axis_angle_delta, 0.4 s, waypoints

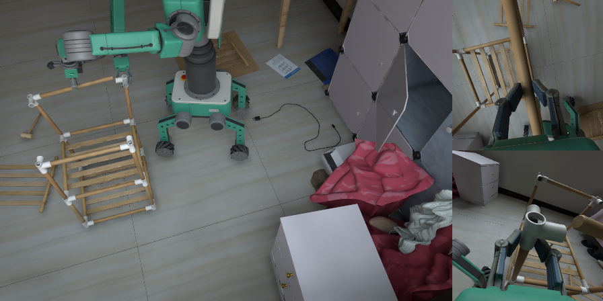R 344 182 109, -28 90 -34, 94 33 11, 24. L 551 257 163, 16 6 -99, 34 -94 0, 19. Base. Camera -205 1423 1449, 3 -55 -83, -100 -6 0

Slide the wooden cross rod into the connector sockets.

right position: -0.2 0.0 0.0; rotation: 0.54 -0.02 0.84 0.3; gripper: 0.0
left position: 0.0 0.0 -1.0; rotation: 0.37 -0.93 0.01 3.4; gripper: 0.0
base: 0.0 0.0 0.0
